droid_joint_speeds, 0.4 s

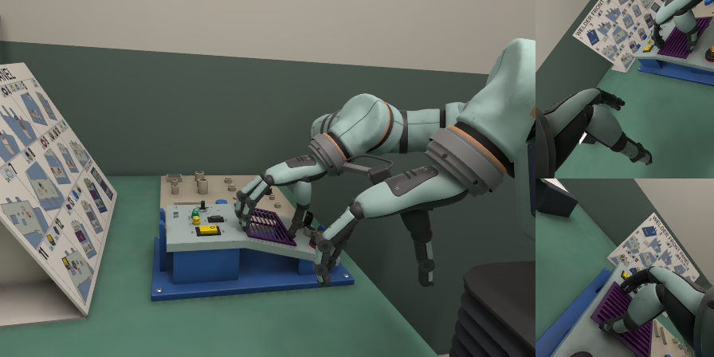R joints 86 48 -53 122 72 -116 114, 576 -62 67, 26 2 -97, 96 8 26, 59, tips 13 2 104, 20 74 105, 6 75 105. L joints 120 76 -83 132 97 -87 105, 503 133 104, 0 0 -100, -99 15 0, 81, tips 13 10 103, 17 -88 105, 3 -88 105. Torso joints 104. Base. Camera 661 447 294, -15 -94 -29, -99 13 7

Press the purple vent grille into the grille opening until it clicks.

[0.01, 0.02, 0.02, 0.02, 0.04, -0.01, 0.01, 0.33, 0.000, 0.006, 0.002, 0.000, 0.000, 0.000, 0.000, -0.003, 0.000, 0.00, 0.00, 0.00, 0.00, 0.00, 0.00, 0.00, 0.00, 0.000, 0.000, 0.000, 0.000, 0.000, 0.000, 0.000, 0.000, 0.000, 0.000, 0.000, 0.000, 0.000]
